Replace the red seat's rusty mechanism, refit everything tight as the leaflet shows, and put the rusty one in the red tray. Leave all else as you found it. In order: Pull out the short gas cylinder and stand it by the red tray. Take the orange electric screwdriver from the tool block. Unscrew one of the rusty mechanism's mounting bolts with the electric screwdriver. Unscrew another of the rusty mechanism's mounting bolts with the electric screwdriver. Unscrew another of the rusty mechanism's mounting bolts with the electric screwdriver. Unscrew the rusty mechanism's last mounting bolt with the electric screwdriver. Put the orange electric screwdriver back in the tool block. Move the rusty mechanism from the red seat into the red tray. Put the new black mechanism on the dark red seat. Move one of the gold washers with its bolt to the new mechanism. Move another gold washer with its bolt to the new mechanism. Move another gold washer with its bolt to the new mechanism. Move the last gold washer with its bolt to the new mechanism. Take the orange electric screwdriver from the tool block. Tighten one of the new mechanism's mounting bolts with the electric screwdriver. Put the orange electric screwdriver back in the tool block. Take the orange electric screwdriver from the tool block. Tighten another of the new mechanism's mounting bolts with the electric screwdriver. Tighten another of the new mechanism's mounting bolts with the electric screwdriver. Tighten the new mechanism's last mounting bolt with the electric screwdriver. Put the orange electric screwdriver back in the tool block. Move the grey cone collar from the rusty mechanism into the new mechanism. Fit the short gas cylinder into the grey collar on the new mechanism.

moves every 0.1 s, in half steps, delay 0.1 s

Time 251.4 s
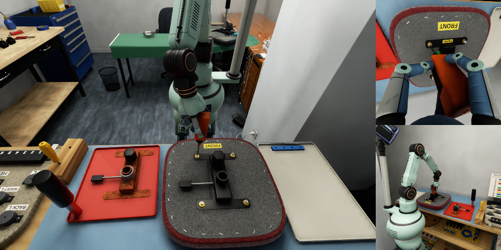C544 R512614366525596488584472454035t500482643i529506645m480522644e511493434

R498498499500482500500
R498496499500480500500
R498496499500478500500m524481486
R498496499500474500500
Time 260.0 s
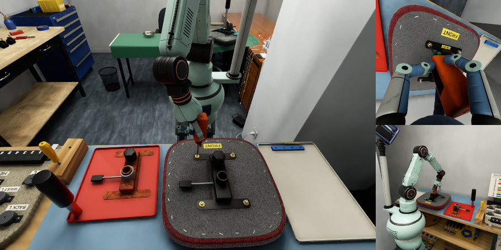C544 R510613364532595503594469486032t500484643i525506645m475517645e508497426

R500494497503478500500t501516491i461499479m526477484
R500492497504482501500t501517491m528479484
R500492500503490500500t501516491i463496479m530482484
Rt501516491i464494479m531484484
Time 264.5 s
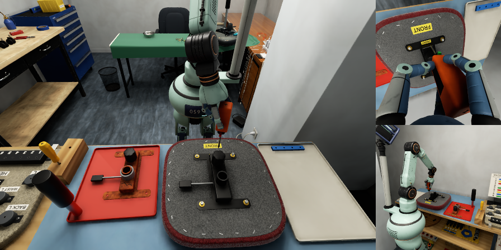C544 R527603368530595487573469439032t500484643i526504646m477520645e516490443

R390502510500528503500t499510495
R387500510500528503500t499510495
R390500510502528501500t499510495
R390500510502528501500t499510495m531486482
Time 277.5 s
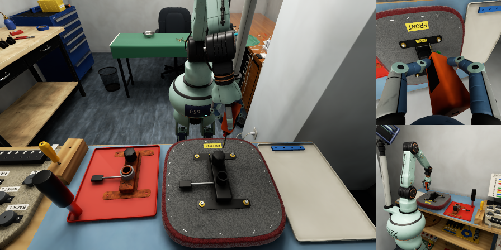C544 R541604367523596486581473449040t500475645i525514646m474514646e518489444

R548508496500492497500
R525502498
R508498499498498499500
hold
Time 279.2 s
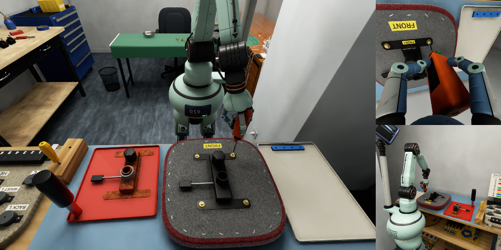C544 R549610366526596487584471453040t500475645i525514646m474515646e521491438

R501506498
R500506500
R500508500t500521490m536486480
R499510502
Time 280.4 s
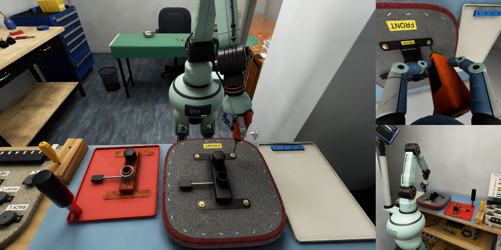C544 R549612366526596486583470454039t500477644i525515645m474517646e522492436

hold
hold
hold
hold
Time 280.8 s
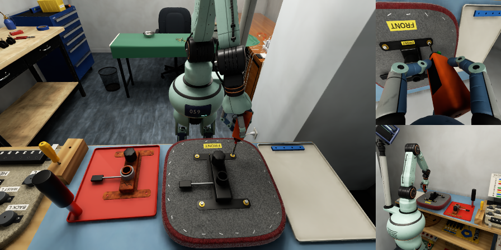C544 R549612366526596486583471454039t500477644i525515645m474517646e522492436

R502516501
hold
hold
hold
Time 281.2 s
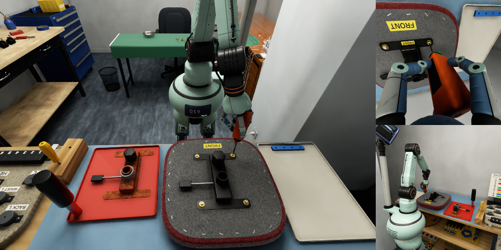C544 R549613366526596486583471454039t500477644i525515645m474516646e522492436

R500516500
hold
hold
hold
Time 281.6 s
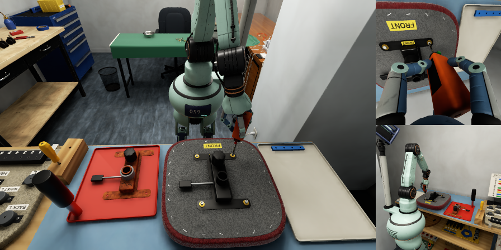C544 R549613366526596486583471454039t500477644i525515645m474516646e522492436

R502516501
hold
hold
hold
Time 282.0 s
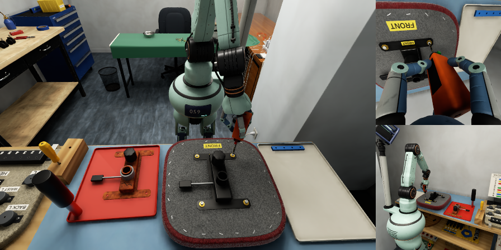C544 R549613366526596486583471454039t500477644i525515645m474516646e522492436

hold
R502516501
hold
hold
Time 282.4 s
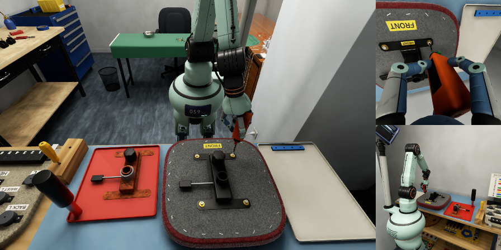C544 R549613366526596486583471454039t500477644i525515645m474516646e522492435

hold
hold
R502516501
hold
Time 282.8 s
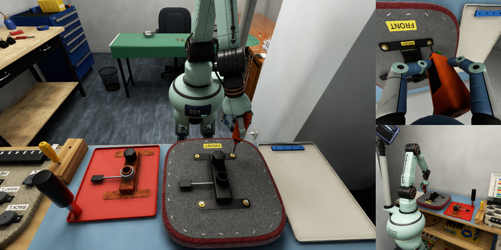C544 R549613366526596486584471454039t500477644i525515645m474516646e522492435

hold
hold
hold
R500516500
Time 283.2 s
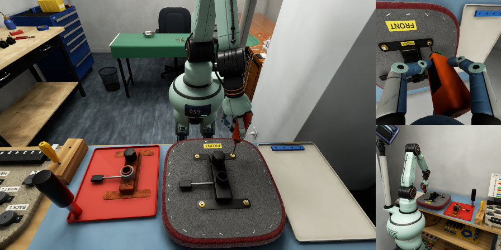C544 R549614366526596486584471454039t500477644i525515645m474516646e522492435

hold
hold
hold
R503516503500504503500
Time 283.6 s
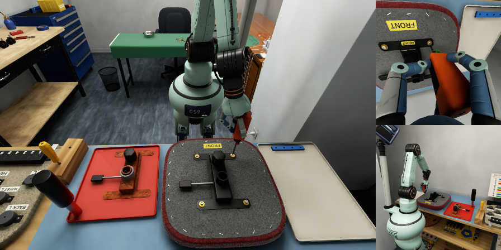C544 R549614366526596487584471455039t500477644i533507645m483520645e522493435

Ri460489482m522477483
hold
hold
hold
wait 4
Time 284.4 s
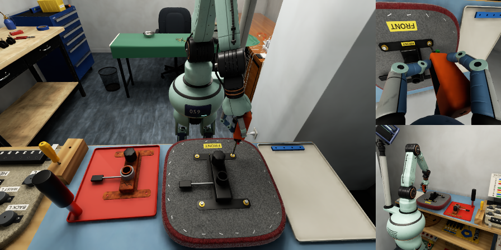C544 R549614366526596488584471454039t500477644i533507645m483520644e522493435

hold
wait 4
R501516498500512500500
R500516500500522500500
R502516501499526502500
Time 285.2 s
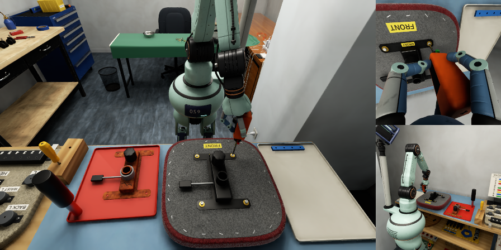C544 R549614366526596487582471451039t500478643i534507644m484520644e522493435

R503516500499526502500
R503514500499518502500
hold
hold
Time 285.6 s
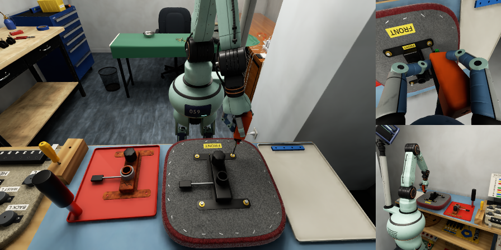C544 R549614366524596483576471442039t500478643i536504644m487521644e522492436

R501512498502494501500
R501510498502480501500
R501506498500474503500
R500502497499472502500t500519491i459490482m521478484
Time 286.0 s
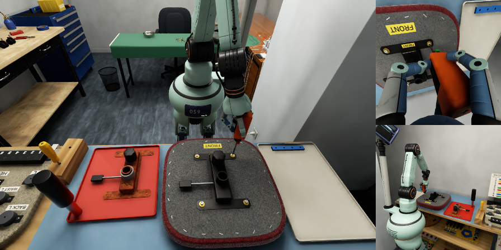C544 R549614367525596487582472450039t500478643i534506645m484519644e522492435

R498500496499474502500
R497496497500476500500i462486482m525482483
R498496499500476500500i464484482m527484482
R501496498500474500500i465484482m528486482
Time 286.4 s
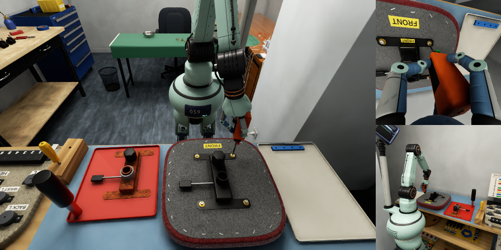C544 R549613366527596492590472467038t500476644i532508645m481516645e522493434

R501496498499472502500
R500496497499474502500
R498496499500476500500t500521490i464484482m527486483
R500494500500478500500
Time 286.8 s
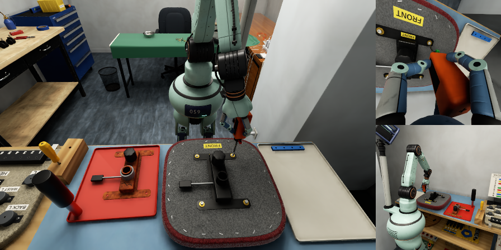C544 R549613366528596497595472486039t500476644i533506645m483518644e522494432

R500494500500486500500
Ri464484481m526486484
hold
hold
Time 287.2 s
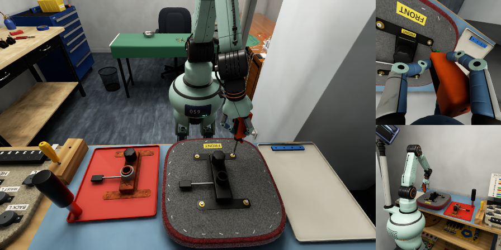C544 R549612366528596500596472495039t500477644i534505645m484519644e522494431

hold
hold
R500500503t499520490i463484481m525486484
hold
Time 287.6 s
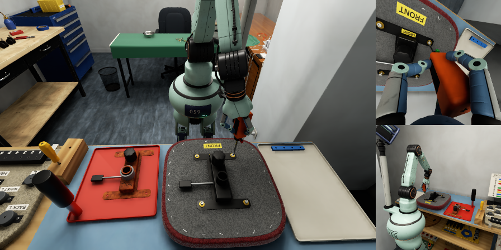C544 R549612366528596499596472494039t500477644i534505645m485520644e522494431

hold
hold
R501472490501502498500
R501450474501506498500
